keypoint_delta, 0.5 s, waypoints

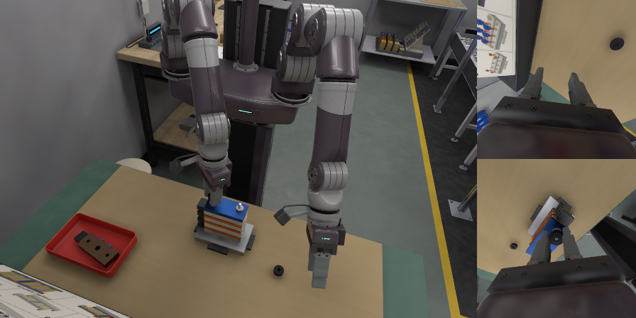R -32 617 540, 0 100 1, -50 0 87, 27. L 207 618 332, 1 88 -48, 12 48 87, 51. Base. Camera 784, 4 66 75, 100 -6 0

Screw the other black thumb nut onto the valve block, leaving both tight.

R501501500479499520519500479 L492500512483504529517519522 B500500500
